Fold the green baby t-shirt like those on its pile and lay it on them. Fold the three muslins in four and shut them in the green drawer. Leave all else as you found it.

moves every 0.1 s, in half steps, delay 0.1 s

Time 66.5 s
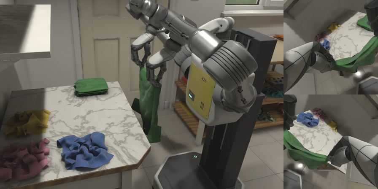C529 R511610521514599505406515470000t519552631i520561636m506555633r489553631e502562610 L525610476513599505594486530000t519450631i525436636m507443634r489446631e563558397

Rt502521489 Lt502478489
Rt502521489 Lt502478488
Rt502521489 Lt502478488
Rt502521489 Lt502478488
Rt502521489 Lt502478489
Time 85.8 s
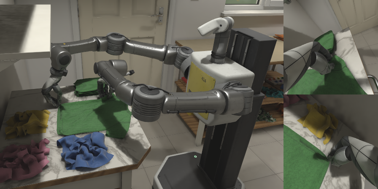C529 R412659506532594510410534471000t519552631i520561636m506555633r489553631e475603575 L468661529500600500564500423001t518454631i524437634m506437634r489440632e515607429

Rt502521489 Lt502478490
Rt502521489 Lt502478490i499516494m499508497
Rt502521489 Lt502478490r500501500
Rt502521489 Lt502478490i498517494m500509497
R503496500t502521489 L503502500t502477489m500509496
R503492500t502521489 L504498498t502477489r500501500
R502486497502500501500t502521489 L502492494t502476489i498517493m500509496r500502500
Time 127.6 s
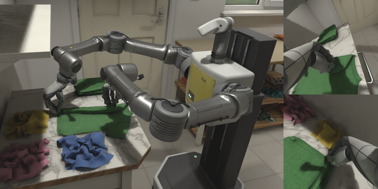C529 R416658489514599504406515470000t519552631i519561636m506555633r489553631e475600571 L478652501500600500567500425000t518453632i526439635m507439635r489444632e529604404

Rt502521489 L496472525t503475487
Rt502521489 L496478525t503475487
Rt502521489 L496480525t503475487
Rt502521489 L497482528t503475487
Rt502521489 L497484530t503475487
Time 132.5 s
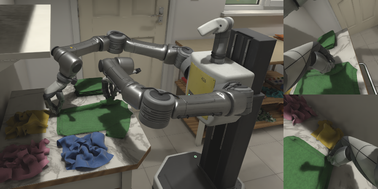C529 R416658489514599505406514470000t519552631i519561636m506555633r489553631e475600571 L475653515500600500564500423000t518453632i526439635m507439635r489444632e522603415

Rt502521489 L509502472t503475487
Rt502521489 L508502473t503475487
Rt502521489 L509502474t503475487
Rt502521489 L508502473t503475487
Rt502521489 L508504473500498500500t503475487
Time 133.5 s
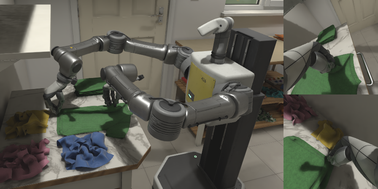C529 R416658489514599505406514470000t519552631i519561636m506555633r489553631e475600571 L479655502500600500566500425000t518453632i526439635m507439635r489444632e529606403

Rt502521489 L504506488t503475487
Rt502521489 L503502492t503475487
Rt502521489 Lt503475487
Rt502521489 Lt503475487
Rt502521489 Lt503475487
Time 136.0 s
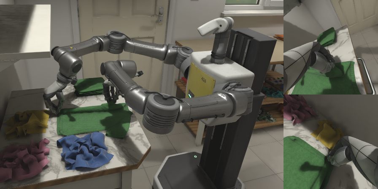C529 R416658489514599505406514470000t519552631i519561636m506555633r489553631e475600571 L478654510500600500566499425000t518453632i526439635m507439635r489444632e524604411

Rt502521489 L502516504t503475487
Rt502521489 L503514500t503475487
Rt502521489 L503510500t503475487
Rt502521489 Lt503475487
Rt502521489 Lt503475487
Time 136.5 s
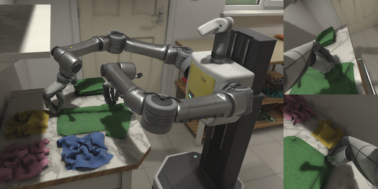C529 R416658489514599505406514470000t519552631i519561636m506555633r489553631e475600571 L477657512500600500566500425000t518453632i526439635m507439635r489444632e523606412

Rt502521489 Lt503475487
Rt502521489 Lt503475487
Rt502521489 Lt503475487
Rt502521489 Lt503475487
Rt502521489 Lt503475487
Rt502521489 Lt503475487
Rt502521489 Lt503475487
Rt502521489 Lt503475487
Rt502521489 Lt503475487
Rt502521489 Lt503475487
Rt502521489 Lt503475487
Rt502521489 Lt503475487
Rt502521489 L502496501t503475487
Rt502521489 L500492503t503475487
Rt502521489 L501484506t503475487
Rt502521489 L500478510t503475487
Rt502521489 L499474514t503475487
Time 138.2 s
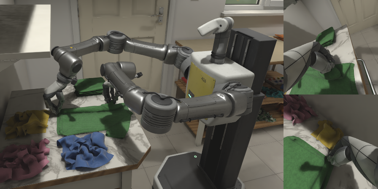C529 R416658489514599505406514470000t519552631i519561636m506555633r489553631e475600571 L477656512500600500566500425000t518453632i526439635m507439635r489444632e523605412

Rt502521489 L497474518t503475487
Rt502521489 L495476519t503475487
Rt502521489 L495480519t503475487
Rt502521489 L497484520t503475487
Rt502521489 L496490522t503475487e490492523
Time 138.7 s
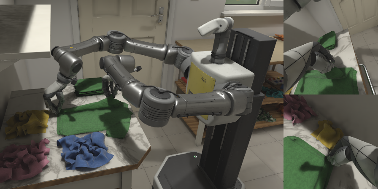C529 R416658489514599505406514470000t519552631i519561636m506555633r489553631e475600571 L476650517500600500566500425000t518453632i526439635m507439635r489444632e521602417

Rt502521489 L493494525t503475487
Rt502521489 L491496528t503475487
Rt502521489 L490496533502502501500t503475487
Rt502521489 L489496537t503475487
Rt502521489 L489494537t503475487
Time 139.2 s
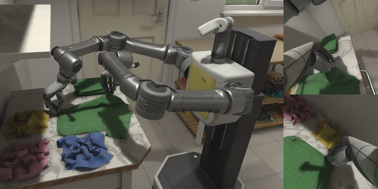C529 R416658489514599505406514470000t519552631i519561636m506555633r489553631e475600571 L473649524500600500566500425000t518453632i526439635m507439635r489444632e519600423

Rt502521489 L490496536t503475487
Rt502521489 L491498531500502500500t503475487
Rt502521489 L492498527t503475487
Rt502521489 L496496522t503475487
Rt502521489 L498496516502502501500t503475487
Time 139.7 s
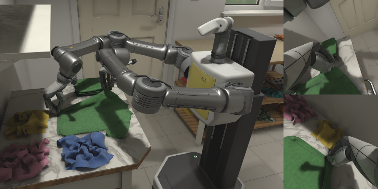C529 R416658489514599505406514470000t519552631i519561636m506555633r489553631e475600571 L470649532501600500565500424000t518453632i526439635m507439635r489444632e515600432

Rt502521489 L501502506t503475487
Rt502521489 L504508495t503475487
Rt502521489 L508516486t503475487
Rt502521489 L511522479t503475487
Rt502521489 L511520476t503475487
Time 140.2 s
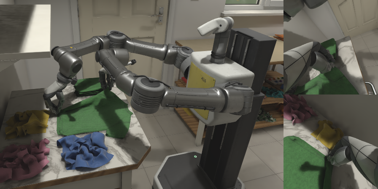C529 R416658489514599505406514470000t519552631i519561636m506555633r489553631e475600571 L470650534500600500564500423000t518453632i526439635m507439635r489444632e515602433

Rt502521489 L511512476t503475487
Rt502521489 L512504474t503475487
Rt502521489 L513502473t503475487
Rt502521489 L513502470t503475487
Rt502521489 L512502469t503475487
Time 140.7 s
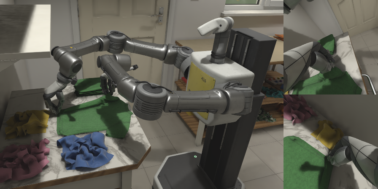C529 R416658489514599505406514470000t519552631i519561636m506555633r489553631e475600571 L472654527500600501564501423000t518453632i526439635m507439635r489444632e517604426

Rt502521489 L510500470t503475487
Rt502521489 L512500471t503475487
Rt502521489 L512500471t503475487
Rt502521489 L512502471498498499500t503475487
Rt502521489 L512502471t503475487
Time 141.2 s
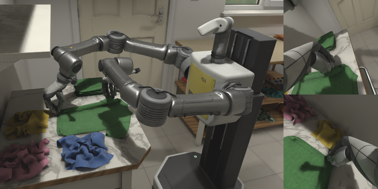C529 R416658489514599505406514470000t519552631i519561636m506555633r489553631e475600571 L475655519500600501564501423000t518453632i526439635m507439635r489444632e521604417

Rt502521489 L511504473t503475487
Rt502521489 L509504474t503475487
Rt502521489 L510502477500498500500t503475487
Rt502521489 L508500483t503475487
Rt502521489 L506500489t503475487
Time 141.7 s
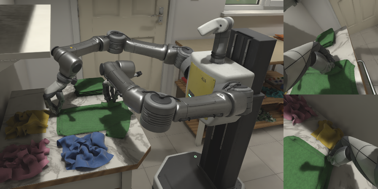C529 R416658489514599505406514470000t519552631i519561636m506555633r489553631e475600571 L477656513500600500565500424000t518453632i526439635m507439635r489444632e523605413

Rt502521489 Lt503475487
Rt502521489 Lt503475487
Rt502521489 Lt503475487
Rt502521489 Lt503475487
Rt502521489 Lt503475487
Rt502521489 Lt503475487
Rt502521489 Lt503475487
Rt502521489 Lt503475487
Rt502521489 Lt503475487
Rt502521489 Lt503475487
Rt502521489 Lt503475487
Rt502521489 Lt502476488i496517493m499508496
Rt502521489 L503500500t501486495i497511496m499505498r500498500
Rt502521489 L504502498t499502500i499502499m500500499r500494500
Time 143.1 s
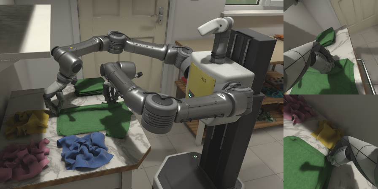C529 R416658489514599505406514470000t519552631i519561636m506555633r489553631e475600571 L477656512500600500566500425000t518453632i525439635m506439635r489444632e524605411

Rt502521489 L505502496t498511502i500497500m500496500r500492500
Rt502521489 L505502496t498510502i500498500m500498500r500494500
Rt502521489 L505500496t498512502i500494500m500495501r500494500
Rt502521489 L505500494t499505500i500497500m500497500r500497500
Rt502521489 L506500492t499505500i500495500m500495500r500495500
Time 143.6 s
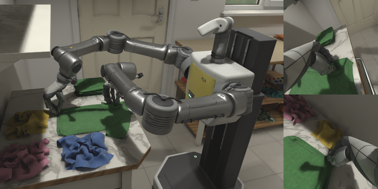C529 R416658489514599505406514470000t519552631i519561636m506555633r489553631e475600571 L478657511500600500566500425016t516466635i525434635m506434635r489434631e524605410

Rt502521489 L504502491t500501500i500499500m500498500r500498500
Rt502521489 L504500491t499503500i500496500m500496500r500496500
Rt502521489 L506500489
Rt502521489 L506500489t499505500i500494500m500494500r500494500
Rt502521489 L505500486t500502500i500498500m500498500r500498500
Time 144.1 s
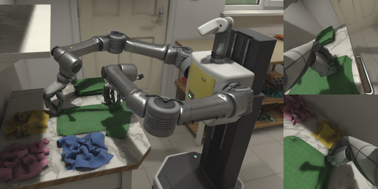C529 R416658489514599505406514470000t519552631i519561636m506555633r489553631e475600571 L479657508500600500566500425024t515469634i525430635m506430635r489429631e525606409

Rt502521489 L506500482t499504500i500496500m500496500r500496500
Rt502521489 L507500478t500502500i500498500m500498500r500498500
Rt502521489 L508498476t499505500i500495500m500495500r500495500
Rt502521489 L509498479t500502500i500498500m500498500r500498500
Rt502521489 L507500485t499505500i500496500m500496500r500496500
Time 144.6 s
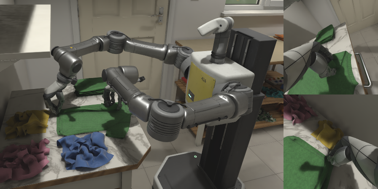C529 R416658489514599505406514470000t519552631i519561636m506555633r489553631e475600571 L480658503500600500566500425035t514474634i525424635m506424635r488423632e528607404

Rt502521489 L504500491t499504500i500496500m500496500r500496500
Rt502521489 L502498497
Rt502521489
Rt502521489 Lt500501500
Rt502521489
Rt502521489
Rt502521489
Rt502521489
Rt502521489
Rt502521489
Rt502521489
Rt502521489
Rt502521489
Rt502521489 L502500501
Rt502521489
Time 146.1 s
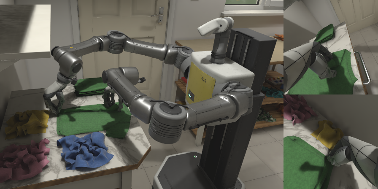C529 R416658489514599505406514470000t519552631i519561636m506555633r489553631e475600571 L481658502500600500566500425044t514479634i525419635m506419635r488419632e529607403

Rt502521489
Rt502521489
Rt502521489
Rt502521489 L502498497
Rt502521489 L503498492
Rt502521489 L504500485
Rt502521489 L503500480
Rt502521489 L504500475e515502481
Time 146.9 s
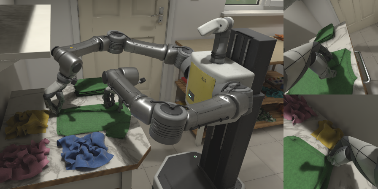C529 R416658489514599505406514470000t519552631i519561636m506555633r489553631e475600571 L481658500500600500566500425044t514479634i525419635m506419635r488419632e530607402

Rt502521489 L505500474
Rt502521489 L508498473
Rt502521489 L508498473
Rt502521489 L507498478
Rt502521489 L505500481
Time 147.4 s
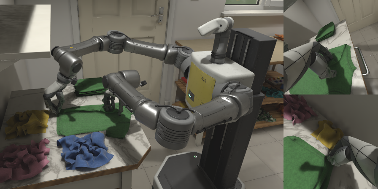C529 R416658489514599505406514470000t519552631i519561636m506555633r489553631e475600571 L482658494500600500566500425044t514479634i525419635m506419635r488419632e534607396

Rt502521489 L505498486
Rt502521489 L504498491
Rt502521489
Rt502521489
Rt502521489
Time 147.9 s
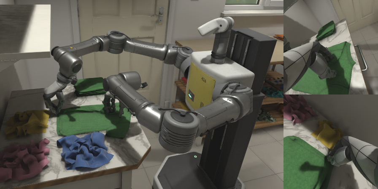C529 R416658489514599505406514470000t519552631i519561636m506555633r489553631e475600571 L482658490500600500566500425044t514479634i525419635m506419635r488419632e537608394

Rt502521489
Rt502521489
Rt502521489
Rt502521489
Rt502521489
Rt502521489
Rt502521489 L502500497
Rt502521489 L503500492499498502500
Rt502521489 L504500488499494502500
Rt502521489 L507498485500492500500
Rt502521489 L507498480502492501500
Rt502521489 L507498475502490501500
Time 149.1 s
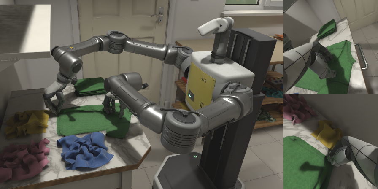C529 R416658489514599505406514470000t519552631i519561636m506555633r489553631e475600571 L483658488500600500569500427044t514479634i525419635m506419635r488419632e539607391

Rt502521489 L507498475500490500500
Rt502521489 L507498475498492499500
Rt502521489 L507498475500492500500
Rt502521489 L507496475500492500500m500501500
Rt502521489 L504492475500490500500t500499500i500501500r500501500
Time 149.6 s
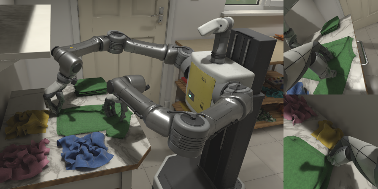C529 R416658489514599505406514470000t519552631i519561636m506555633r489553631e475600571 L484658481500600501574501433044t514479634i525419635m506419635r488419632e544606387

Rt502521489 L501486476499490502500t501497500i500502500m500502500r500503500
Rt502521489 L499470474499490502500t500498500i500501500m500499500r500504500
Rt502521489 L496456472500488500500t501491499i500504500m500502500r500505500
Rt502521489 L492446474500490500500t500498500i500501500r500502500
Rt502521489 L493446477500490500500t501497500i500504500m500504500r500503500e511472499
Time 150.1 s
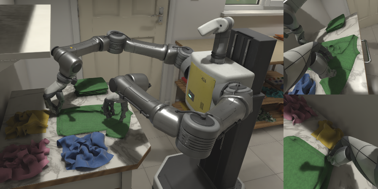C529 R416658489514599505406514470000t519552631i519561636m506555633r489553631e475600571 L484653475499600500580501440039t514476634i525421635m506420635r488423632e548603384

Rt502521489 L494458485i500504500m500504500e507476500
Rt502521489 L499476492498496499500t500496499i500502500m500501500
Rt502521489 L500488497t501490498i500504499m500502500
Rt502521489 Lt500500501i500501500
Rt502521489 Lt499500500i500501500m500501500
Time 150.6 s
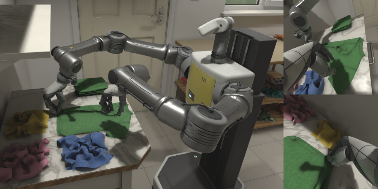C529 R416658489514599505406514470000t519552631i519561636m506555633r489553631e475600571 L482644471500600500583500444028t515469633i525426635m506424635r488426632e550597384

Rt502521489 Lt499505501i500499501m500501501
Rt502521489 Lm500501500
Rt502521489 L502498497
R500498500t502520490 L503498492
Rt500510495i503484494m500499500r500503500 L501494486500498500500
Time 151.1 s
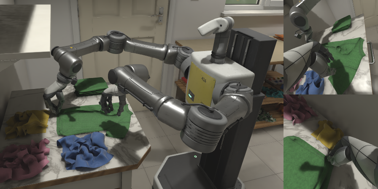C529 R416658489514599505406514470000t519552631i519561636m506555633r489553631e475600571 L482644470500600500583500444029t515472634i525426636m506427635r488426632e551597384

R501498498t498496501i504494498m501504502r500507500 L500492480
R500498500t497485503i503503499m501510502r500511500 L495490474500496500500
R500496500t498487504i501501499m501507503r500506500 L490490470500496500500
R500496500t497485503i501504500m501509502r500506500 L486490466500496500500
R500494500t499494501i501502500m500502501r500502500 L480490464500494500500
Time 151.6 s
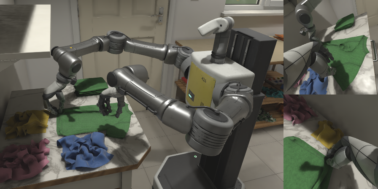C529 R416658488514599505406514470008t517538635i525562635m507563636r489563631e475600570 L480642463500600500584500446029t515472634i525426636m506427635r488426632e554598381

R500488500t499495500i500505500m500504500r500505500 L470488460500494500500
R500480500t500501500i500501500m500500499r500501500 L464486458500492500500
R500474500t500498499i500504500m500503499r500504500 L464488462500494500500
R502474501t500498500i500503500m500502500 L462490468499494502500e483538502
R503472502498496503500m500503500r500503500 L468494473499494502500e471574505
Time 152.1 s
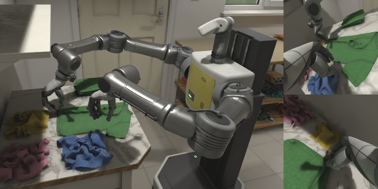C529 R415654488513599505406514470016t516535634i525566635m507567635r489567631e475598570 L472639454500600500587500451029t515472634i525426636m506427635r488426632e555599381

R505468506497492508500t499495500i500505500m500505500r500505500 L482498484e480560503
R507472508497492508500 L495500494500498500500
hold
R503496502500498500500
hold
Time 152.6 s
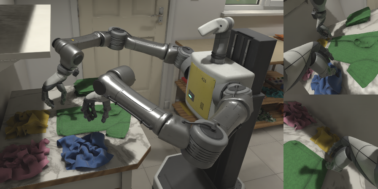C529 R416648489509600504407510465027t515529634i525572635m507572635r489573631e476596573 L469639450500600500588500453029t515472634i525426636m506427635r488426632e552608381

hold
hold
R503496502
hold
R502496504 L503496502
hold
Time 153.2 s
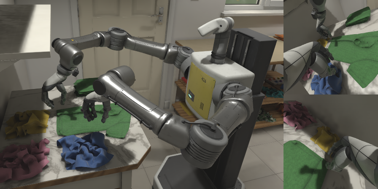C529 R416649489510599504407510465027t515529634i525572635m507572635r489573631e476596573 L469639450500600500588500453029t515472634i525426636m506427635r488426632e552608381

hold
hold
R505494496499504502500t500498500i500502500m500501500r500501500 L507500500
R509490489499508502500 L514500501
R517484478499514504500t500499500i500501500m500501500r500501500 L524500501500498500500
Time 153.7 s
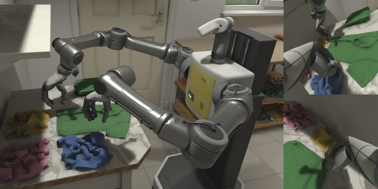C529 R416648488509600503406510467028t515528634i525573635m507573635r489573631e476595573 L469639451500600500588500453029t515472634i525426636m506427635r488426632e552608381

R523480467499522504500 L534500498
R527478458500528507500 L541502499500498500500
R530480450498530509500 L544504498500496500500
R532482449498532509500e514472435 L543508500
R530488450498532509500 L540508500500498500500
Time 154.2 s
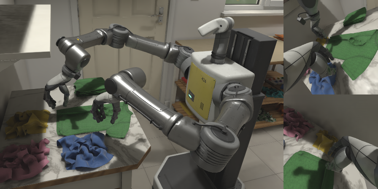C529 R422644478504600501401504488029t515528634i525574635m507573635r489574631e478590564 L478640450500600500589501455029t515472634i525426636m506427635r488426632e558607377

R530494450500532507500 L536510502
R529500452499532504500 L534512506
R528506451500530503500 L531516506
R528512451500528500500 L529520505498502499500
R528518451500528500500 L526526505498504499500
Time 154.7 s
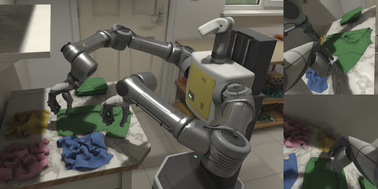C529 R429644465500600499401500516029t515528634i525574635m507573635r489574631e482586546 L487644450499600500590501456029t515472634i525426636m506427635r488426632e564608374

R526522452500528500500 L525530507
R523526457502526501500 L521530506500502500500
R521526463500522500500 L516526505500502500500
R515520474500516500500 L511520506
R508512486500510500500 L505512506
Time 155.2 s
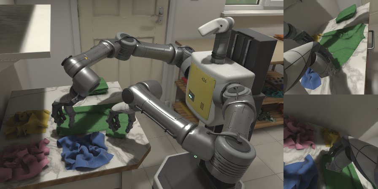C529 R435650453500600500408501538029t515528634i525574635m507573635r489574631e488591527 L492652451500600500588500453029t515472634i525426636m506427635r488426632e567611372

R505504496 L504504505
hold
hold
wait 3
R500498503 L500500503
R500500503
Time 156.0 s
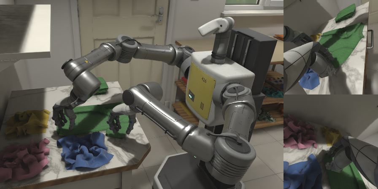C529 R435651451500600500409500541029t515528634i525574635m507573635r489574631e490592523 L493653451500600500588500453029t515472634i525426636m506427635r488426632e567611372

R500500503
hold
hold
R503512502 L500510503
R503526502 L500520503
R502536504 L500528500
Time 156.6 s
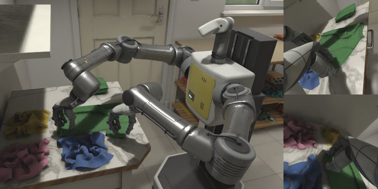C529 R435653451500600500409500541029t515528634i525574635m507573635r489574631e489594523 L493654452500600500588500453029t515472634i525426636m506427635r488426632e567613372

R502532504 L500526500
R502520504
L502504504
hold
L502498501
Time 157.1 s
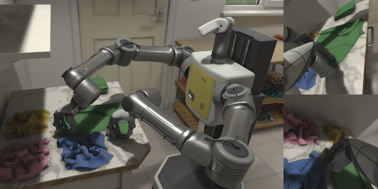C529 R435659452500600500409500541029t515528634i525573635m507573635r489574631e489596523 L492659451500600500588500453029t515472634i525426636m506427635r488426632e567614372

hold
L502500501
R503502502 L500502503
L500504503
R500504503 L500504503
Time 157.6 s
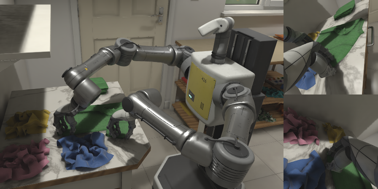C529 R435659452500600500409500541029t515528634i525573635m507573635r489574631e489596523 L492659451500600500588500453029t515472634i525426636m506427635r488426632e568615372

R500502503 L502504501
R503504502 L503504502
R503502502 L503504502
R500502503 L500504503
R500502503
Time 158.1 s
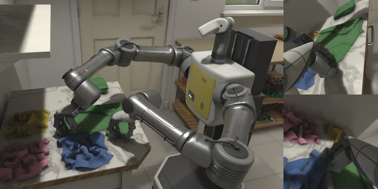C529 R435660452500600500409500541029t515528634i525574635m507573635r489574631e488597523 L492661451500600500588500453029t515472634i525426636m506427635r488426632e568615371

Rt500502500i500499500m500499500r500498500 Lt500498500i500502500m500501501r500502500
R500502503m499500500r500496500 L500504503i500501500m500499501r500504500
R499502504t501507499i499497500m500499500r500495500 Lt501493499i500504499m500501500r500506500
R498502503t500502500i500498500m500498500r500498500 L498504503t500498500i500503500m500502500r500502500
R496502505t501504500i500496500m500496500r500496500 Lt501496500i500504500m500504500r500504500
Ri500496500m500496500r500496500 L498502503i500503501r500504500
